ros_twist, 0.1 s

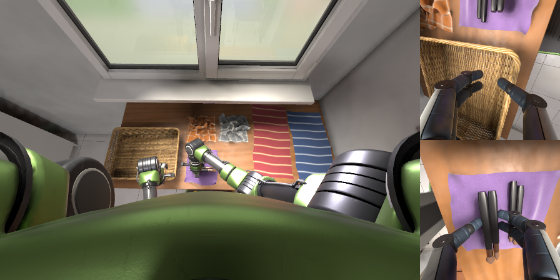R 273 76 60, 4 0 -100, 100 -1 4, 25, tips 0 -22 145, 12 21 147, -12 21 147. L 242 256 142, 37 0 -93, -93 0 -37, 24, tips 0 22 145, 12 -20 146, -12 -20 146. Base. Head 0 69. Camera 87 1 1027, 36 0 -93, 0 -100 0

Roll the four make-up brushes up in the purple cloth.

right_twist: {linear: {x: 0.091, y: 0.013, z: -0.022}, angular: {x: 0.00, y: 0.00, z: 0.00}}
right_gripper: {position: 0.011}
right_thumb: {thumb_x: 0.000, thumb_y: 0.000, thumb_z: 0.000}
right_index: {index_x: 0.000, index_y: 0.000, index_z: 0.000}
right_middle: {middle_x: 0.000, middle_y: 0.000, middle_z: 0.000}
left_twist: {linear: {x: 0.000, y: 0.000, z: 0.000}, angular: {x: 0.00, y: 0.00, z: 0.00}}
left_gripper: {position: 0.025}
left_thumb: {thumb_x: 0.000, thumb_y: 0.000, thumb_z: 0.000}
left_index: {index_x: 0.000, index_y: 0.000, index_z: 0.000}
left_middle: {middle_x: 0.000, middle_y: 0.000, middle_z: 0.000}
cmd_vel: {linear: {x: 0.000, y: 0.000}, angular: {z: 0.00}}
head: {pan: 0.00, tilt: 0.00}
